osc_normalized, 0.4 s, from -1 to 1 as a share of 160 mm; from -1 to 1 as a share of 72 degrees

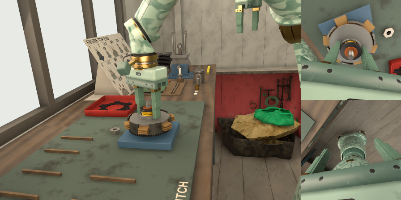R 407 -64 1023, 0 0 -100, 0 -100 0, 110. L 413 468 849, 0 0 -100, 100 -1 0, 49. Base. Camera -60 895 1081, 70 -65 -30, -69 -72 -7

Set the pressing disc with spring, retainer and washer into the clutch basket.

[0.000, 0.000, 0.000, 0.000, 0.000, 0.000, -1.00, -0.006, -0.003, 0.000, -0.002, 0.001, 0.000, -0.17, 0.000, 0.000, 0.000]
